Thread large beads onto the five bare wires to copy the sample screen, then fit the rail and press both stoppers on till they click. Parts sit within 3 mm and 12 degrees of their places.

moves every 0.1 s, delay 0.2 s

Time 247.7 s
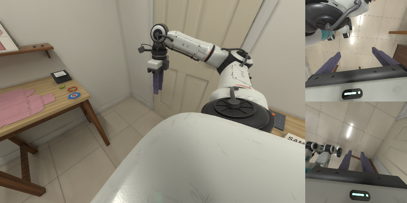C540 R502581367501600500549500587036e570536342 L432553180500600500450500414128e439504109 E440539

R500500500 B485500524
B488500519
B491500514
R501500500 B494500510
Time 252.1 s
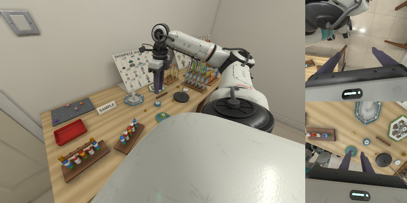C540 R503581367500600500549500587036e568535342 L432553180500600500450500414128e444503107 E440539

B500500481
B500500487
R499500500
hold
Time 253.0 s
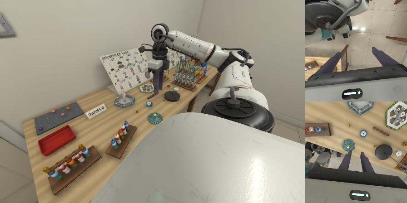C540 R503581367500600500549500587036e570536342 L432553180500600500450500414128e442503108 E440539

R499503510500493500500
R499506512500489500500
R498510517500485500500
R497512521500482500500
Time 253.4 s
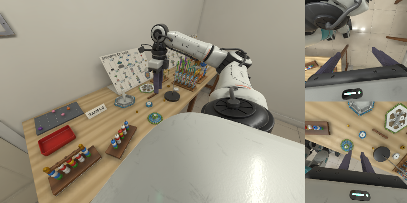C540 R503581371500600500541500591036e569536343 L432553180500600500450500414128e442503108 E440539

R498513523500481500500
R498513523501482501500
R497512523501482501500
R497512523501482500500
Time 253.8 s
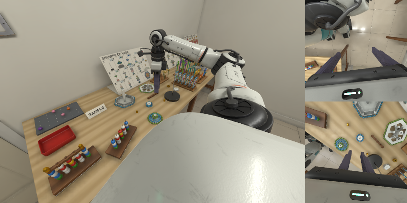C540 R502587380500600499515501599036e565537344 L432553180500600500450500414128e442503108 E440539

R497513523501482500500
R498513523500482500500
R498512523500481500500
R498512523501481500500
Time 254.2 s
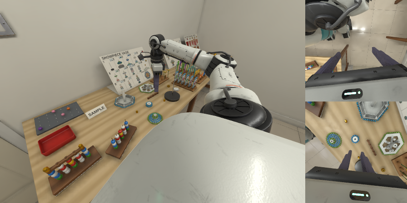C540 R500592390500600500487500599036e561540347 L432553180500600500450500414128e442503108 E440539

R497513523501482500500
R497513523501482500500
R498512522501482501500
R498511520501482501500
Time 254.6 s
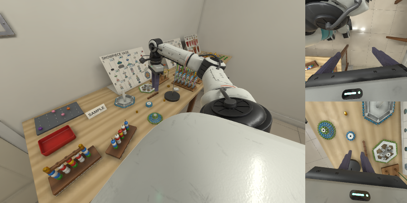C540 R499598401500600499460501591036e553543349 L432553180500600500450500414128e442503108 E440539

R498510517501482500500
R498510514501483500500
R499510513501486500500
R499510512501491500500
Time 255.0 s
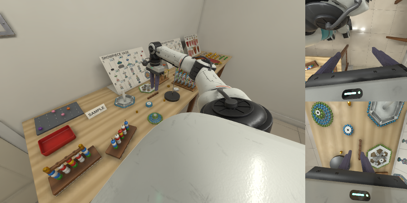C540 R498603409500600499436500577036e546545351 L432553180500600500450500414128e442503108 E440539

R499515511501496500500
R499520510
R499515506
R499508502
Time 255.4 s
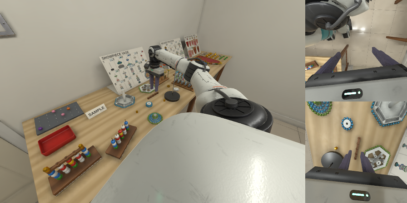C540 R498609414500600500427500569036e541547352 L432553180500600500450500414128e442503108 E440539

R500503500500500500500
hold
hold
hold
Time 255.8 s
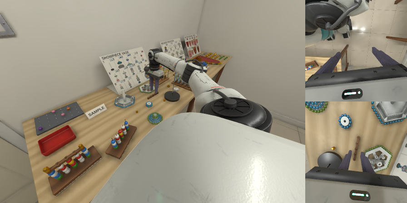C540 R498613415500600500427500569036e539548352 L432553180500600500450500414128e442503108 E440539

hold
R501504501500501500500
R502510501500502500500
R501515500500502500500
R501517500500502500500
R501514500
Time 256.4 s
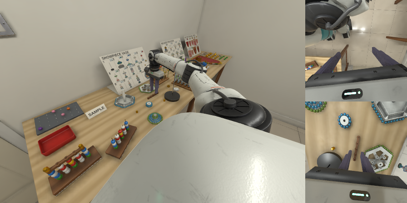C540 R498615415500600500428500570036e539549352 L432553180500600500450500414128e442503108 E440539

R500509501
R500505500
hold
hold
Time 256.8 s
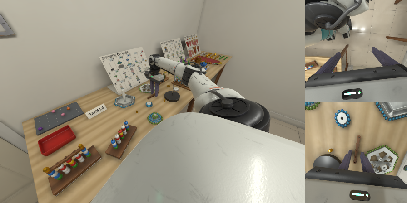C540 R499621415500600500429500571036e539551352 L432553180500600500450500414128e442503108 E440539

R500499500500500500473
hold
hold
hold
hold
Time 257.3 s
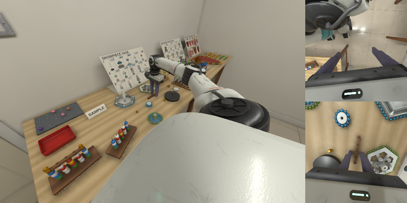C540 R499621415500600500429500571036e539551352 L432553180500600500450500414128e442503108 E440539

hold
hold
R499500500500500500496
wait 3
R500493500
R500483500
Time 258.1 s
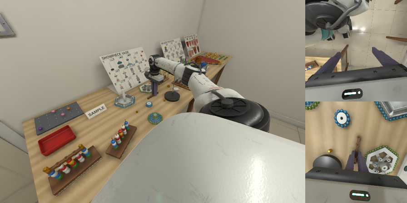C540 R498621415500600500429500571012e539551352 L432553180500600500450500414128e442503108 E440539

R500469498
R498459494
R493459483500498500500
R487466471500496499500
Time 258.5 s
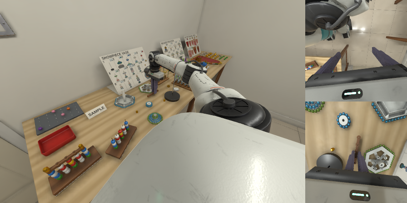C540 R498613415500600500429500571012e540549352 L432553180500600500450500414128e442503108 E440539

R484477462499494499500
R481487456499493500500
R480492453499493500500
R479493453498494500500
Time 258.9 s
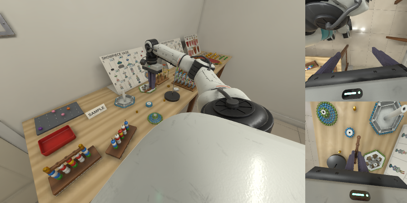C540 R493598403500600501426499567012e546545351 L432553180500600500450500414128e442503108 E440539

R479494453498494500500
R479494453498493500500
R479493453499493501500e497499501
R479493452499493501500e493498502
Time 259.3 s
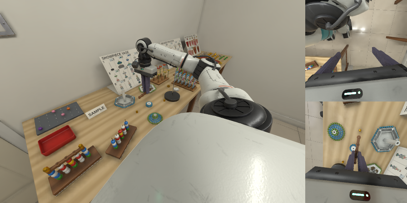C540 R484595383501600501419500559012e550544350 L432553180500600500450500414128e442503108 E440539

R479494452498494500500
R478494453498494500500
R478493453499493500500
R479493453499493500500
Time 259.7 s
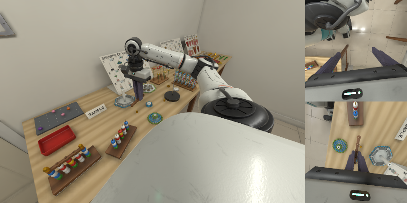C540 R475591362500600501414500550012e547544351 L432553180500600500450500414128e442503108 E440539

R479493453499494500500e471500503
R479494454499493500500e472491503
R480495455499493500500e472487502
R482498459499493500500e472488500
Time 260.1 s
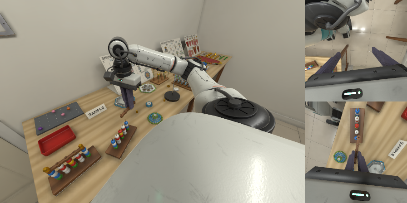C540 R465588341500600500409500542012e535545353 L432553180500600500450500414128e442503108 E440539

R487505470e479494499
R492512481e489502499
R496511492e497504500
R499506498
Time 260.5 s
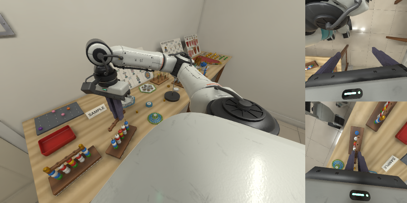C540 R458588324501600500406500533012e524541353 L432553180500600500450500414128e442503108 E440539

R500502500
hold
hold
hold
